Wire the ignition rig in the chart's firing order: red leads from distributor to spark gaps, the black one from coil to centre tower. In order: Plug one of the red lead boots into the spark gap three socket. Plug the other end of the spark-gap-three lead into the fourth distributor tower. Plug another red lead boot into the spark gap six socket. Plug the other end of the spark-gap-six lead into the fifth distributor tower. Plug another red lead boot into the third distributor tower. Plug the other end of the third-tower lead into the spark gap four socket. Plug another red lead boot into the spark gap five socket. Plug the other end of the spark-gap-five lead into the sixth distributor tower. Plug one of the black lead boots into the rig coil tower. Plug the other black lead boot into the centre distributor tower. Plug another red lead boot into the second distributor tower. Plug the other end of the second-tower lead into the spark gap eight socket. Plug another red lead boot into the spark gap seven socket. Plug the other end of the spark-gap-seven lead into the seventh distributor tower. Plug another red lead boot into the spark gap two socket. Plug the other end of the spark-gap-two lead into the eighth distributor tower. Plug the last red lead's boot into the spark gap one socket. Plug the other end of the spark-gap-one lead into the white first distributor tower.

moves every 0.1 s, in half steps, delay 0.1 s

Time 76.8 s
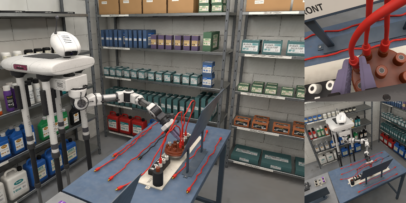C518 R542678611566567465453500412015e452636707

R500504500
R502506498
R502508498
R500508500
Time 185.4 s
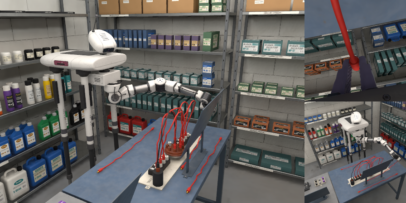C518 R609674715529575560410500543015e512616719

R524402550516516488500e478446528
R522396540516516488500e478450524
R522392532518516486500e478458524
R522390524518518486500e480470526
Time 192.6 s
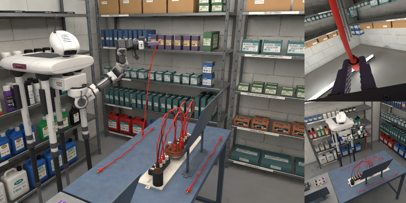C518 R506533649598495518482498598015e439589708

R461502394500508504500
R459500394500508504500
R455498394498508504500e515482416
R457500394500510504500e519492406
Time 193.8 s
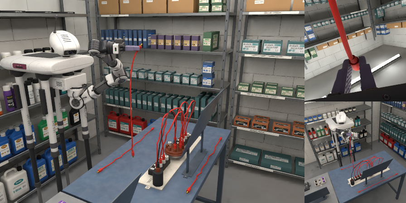C518 R480533580600504499501499600015e443585647

R457500394500508502500e465518390
R457500394500508502500e455516394
R457500394500508502500e447516398
R457500396498510502500e439510406
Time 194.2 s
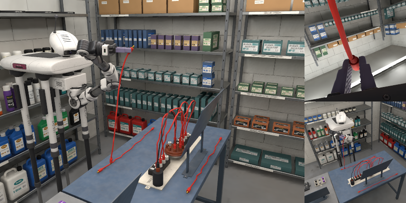C518 R472533559600506494506499600015e437588629

R459504398498510504500e433512414
R465520410500508510500e432508428
R476544430502504518500
R498572478502498526500
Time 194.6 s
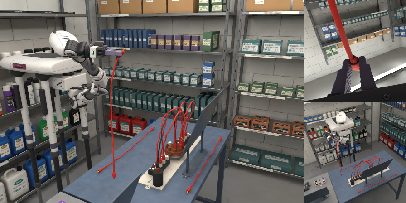C518 R463537536599512488512500599015e420590607

R518590522502494532500
R526582536502494530500e540528516
R518562528502496524500e536502532
R510548522502496518500e532462556
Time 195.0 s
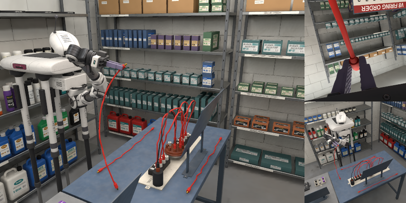C518 R466554539594532491509501600015e427595611

R512548524502496518500e528450564
R520568536502494526500e530456570
R524592546502490534500e532466572
R524602556502488538500e534476572
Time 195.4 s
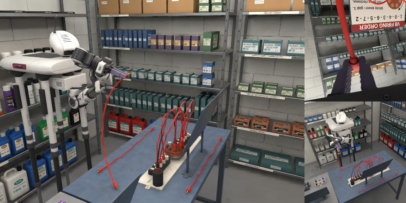C518 R469566545589546495504501600015e434586626

R522602560500486538500e534490568
R520600564498484536500e536500564
R518596566498482534500e536508562
R516594570498482532500e536514562
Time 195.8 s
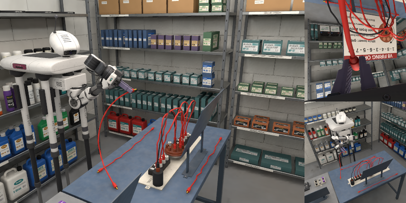C518 R473586556576565502495502600015e439585637

R514592572498480530500e534520562
R512590574496478528500e534528562
R512586574494476528500e534532564
R512582570492474528500e528528566
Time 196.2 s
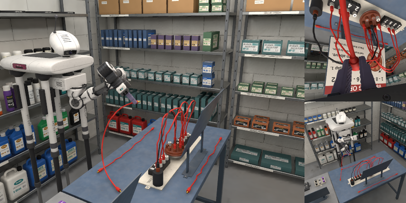C518 R476605572560580510480503598015e446589651

R512576566490474528500e522524566
R512572562488474526500e516520566
R512566556486472526500e516528564
R512560552484472524500e516536558
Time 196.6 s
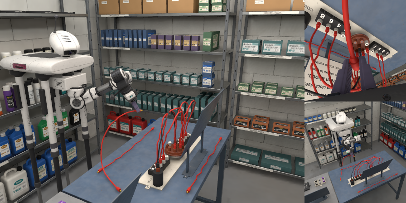C518 R478622586541590513461504592015e451594666

R514556548484472524500e508522560
R514554544484474522500e504518560
R512548540482472522500e506530556
R512546538482472520500
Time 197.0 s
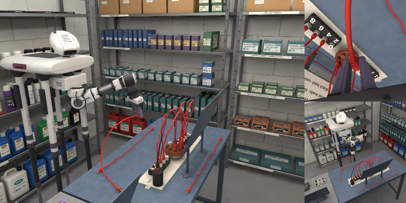C518 R481636598520598507440507580015e453602682

R514544536482472520500
R514540534482472518500
R516538532480470516500
R518536530480470514500
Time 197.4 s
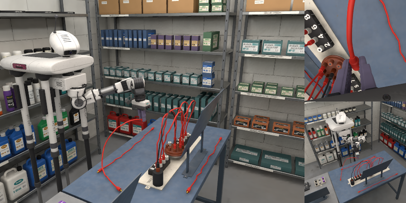C518 R484644605508600497425508566015e454610690

R520532528478470512500
R522528526478470510500e490536550
R524526526478470508500
R526524524480468506500
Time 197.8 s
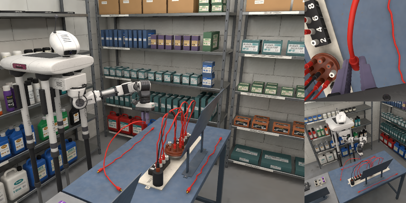C518 R488652611501598482412509546015e452619701

R528522524478468506500
R530520522478468504500e486550538
R530518522480468502500e484550538
R532516520480468500500
